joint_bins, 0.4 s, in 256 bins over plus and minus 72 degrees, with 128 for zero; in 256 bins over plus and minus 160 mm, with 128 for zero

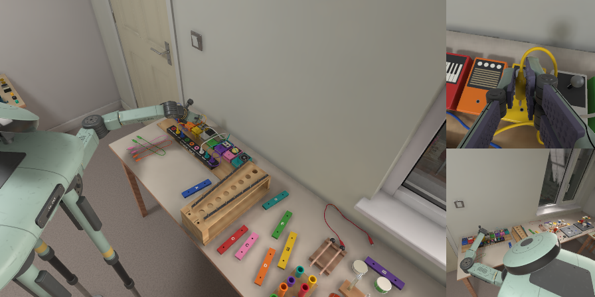R joints -9 88 86 85 127 60 -50, 860 -418 114, 61 -41 -67, -56 -83 0, 11. Torso joints 567. Base. Camera -392 -653 1108, 71 5 -70, 7 -100 -1

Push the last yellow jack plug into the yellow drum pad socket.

128 126 130 128 131 126 127 15 128 128 128 128
